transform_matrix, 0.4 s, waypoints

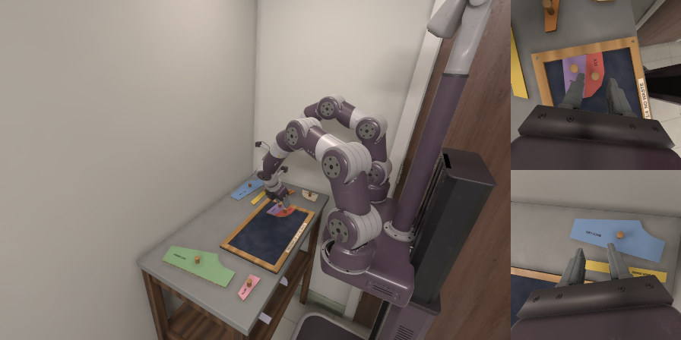R 574 -199 120, 52 17 -84, 31 -95 0, 40. L 381 -109 76, -18 -48 -86, -94 35 0, 40. Base. Camera 24 760 691, 45 -78 -44, -86 -51 3
right matrix: 0.797 0.308 0.520 0.574 0.256 -0.951 0.170 -0.199 0.547 -0.002 -0.837 0.120; gripper: 0.040
left matrix: -0.301 -0.937 -0.177 0.381 -0.803 0.349 -0.483 -0.109 0.514 -0.003 -0.858 0.076; gripper: 0.040
base: 0.000 0.000 0.000

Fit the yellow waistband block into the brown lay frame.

right matrix: 0.765 -0.138 0.629 0.566 -0.111 -0.990 -0.083 -0.208 0.635 -0.006 -0.773 0.121
left matrix: -0.045 -0.999 -0.027 0.419 -0.863 0.052 -0.503 0.013 0.503 0.001 -0.864 0.086
